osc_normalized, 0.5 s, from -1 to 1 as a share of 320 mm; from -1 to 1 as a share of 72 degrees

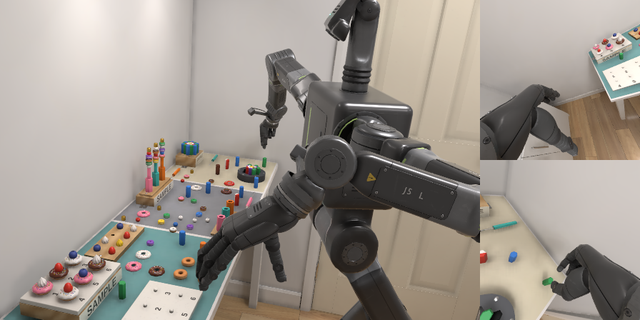R 58 -865 912, 1 0 -100, 7 -100 0, 11, tips 15 28 124, 15 65 126, 7 44 74, -10 40 66, -21 39 59. L 276 438 1113, 0 0 -100, -100 0 0, 96, tips 15 12 123, 21 -106 124, 4 -106 125, -13 -107 122, -28 -104 102. Base. Camera 353 1010 1503, -10 -94 -33, -99 8 7

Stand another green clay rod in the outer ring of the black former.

[-0.046, -0.010, -0.064, 0.000, 0.002, -0.021, 0.78, 0.000, 0.000, 0.000, 0.000, 0.000, 0.000, 0.000, 0.000, 0.000, 0.000, 0.000, 0.000, 0.000, 0.000, 0.000, 0.000, 0.000, 0.000, 0.000, 0.000, 0.000, -1.00, 0.000, 0.000, 0.000, 0.000, 0.000, 0.000, 0.000, 0.000, 0.000, 0.000, 0.000, 0.000, 0.000, 0.000, 0.000, 0.000, 0.000, 0.000]
